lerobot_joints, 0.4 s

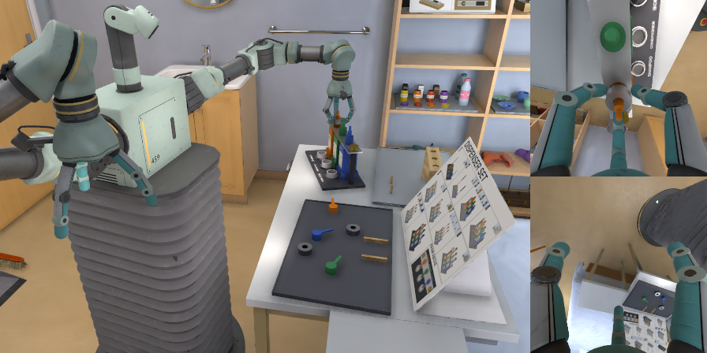R joints 168 73 -126 113 -130 165 57, 278 -417 1176, 0 0 -100, 0 100 0, 142, tips 0 -82 147, 71 41 147, -71 41 147. L joints 125 74 -127 69 -116 110 -170, 428 627 970, 0 0 -100, -60 -80 0, 41, tips 0 29 146, 25 -14 147, -25 -14 147. Torso joints 318. Base. Camera 764 -868 1537, -35 81 -47, 93 38 -2
{"right_j1.pos": 168.3, "right_j2.pos": 73.0, "right_j3.pos": -126.1, "right_j4.pos": 113.1, "right_j5.pos": -129.7, "right_j6.pos": 165.1, "right_j7.pos": 57.0, "right_grip.pos": 100, "right_thumb_x.pos": 0.0, "right_thumb_y.pos": -81.9, "right_thumb_z.pos": 146.7, "right_index_x.pos": 70.7, "right_index_y.pos": 40.8, "right_index_z.pos": 146.7, "right_middle_x.pos": -70.7, "right_middle_y.pos": 40.8, "right_middle_z.pos": 146.7, "left_j1.pos": 125.0, "left_j2.pos": 73.8, "left_j3.pos": -126.5, "left_j4.pos": 69.2, "left_j5.pos": -116.3, "left_j6.pos": 110.4, "left_j7.pos": -170.2, "left_grip.pos": 29, "left_thumb_x.pos": 0.0, "left_thumb_y.pos": 28.7, "left_thumb_z.pos": 146.4, "left_index_x.pos": 25.0, "left_index_y.pos": -13.9, "left_index_z.pos": 146.8, "left_middle_x.pos": -24.7, "left_middle_y.pos": -14.2, "left_middle_z.pos": 146.7, "t1.pos": 317.5, "forward.pos": 0.0, "left.pos": 0.0, "turn_left.pos": 0.0}

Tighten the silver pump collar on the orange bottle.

{"right_j1.pos": 168.2, "right_j2.pos": 73.0, "right_j3.pos": -126.0, "right_j4.pos": 113.1, "right_j5.pos": -129.7, "right_j6.pos": 165.1, "right_j7.pos": 57.0, "right_grip.pos": 100, "right_thumb_x.pos": 0.0, "right_thumb_y.pos": -81.8, "right_thumb_z.pos": 146.7, "right_index_x.pos": 70.7, "right_index_y.pos": 40.8, "right_index_z.pos": 146.8, "right_middle_x.pos": -70.7, "right_middle_y.pos": 40.8, "right_middle_z.pos": 146.8, "left_j1.pos": 124.3, "left_j2.pos": 73.7, "left_j3.pos": -125.7, "left_j4.pos": 68.7, "left_j5.pos": -116.7, "left_j6.pos": 110.8, "left_j7.pos": -161.7, "left_grip.pos": 31, "left_thumb_x.pos": 0.0, "left_thumb_y.pos": 29.5, "left_thumb_z.pos": 146.4, "left_index_x.pos": 25.4, "left_index_y.pos": -14.4, "left_index_z.pos": 146.8, "left_middle_x.pos": -25.7, "left_middle_y.pos": -15.2, "left_middle_z.pos": 146.7, "t1.pos": 317.5, "forward.pos": 0.1, "left.pos": 0.2, "turn_left.pos": 0.0}
